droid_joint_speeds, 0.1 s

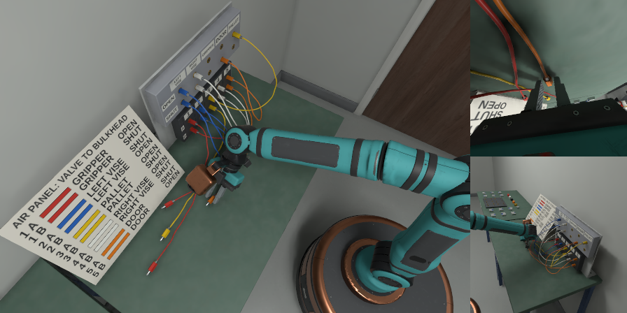R joints -13 7 106 44 64 -95, 687 284 20, 1 65 -76, -100 2 1, 22. Camera 429 518 897, 29 -39 -87, -78 -62 2

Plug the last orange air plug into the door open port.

[0.00, 0.01, 0.00, 0.00, 0.01, 0.00, 1.00]
